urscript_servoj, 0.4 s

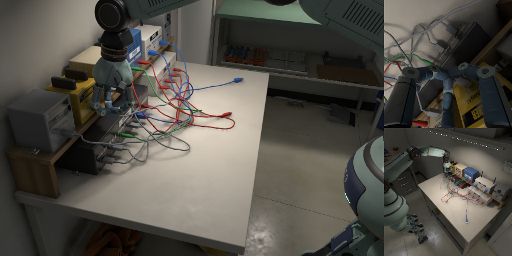R joints -1 56 52 4 59 -8, 697 28 130, 13 6 -99, 98 12 14, 0, tips 0 -7 132, 9 3 132, -4 2 132. Torso joints 307. Base. Camera 331 697 565, 19 -82 -54, -97 -25 4
servoj([-0.0188, 0.9738, 0.9141, 0.0687, 1.0239, -0.1375])
rq_move(255)
set_thumb([0.000, -0.007, 0.132])
set_index([0.009, 0.003, 0.132])
set_middle([-0.004, 0.002, 0.132])
set_torso([0.307])
set_base([0.000, 0.000, 0.0000])

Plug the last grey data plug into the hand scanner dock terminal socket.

servoj([-0.0213, 0.9832, 0.8902, 0.0677, 1.0371, -0.1323])
rq_move(206)
set_thumb([0.000, 0.015, 0.111])
set_index([-0.020, -0.011, 0.098])
set_middle([0.024, -0.014, 0.096])
set_base([0.000, 0.000, 0.0001])
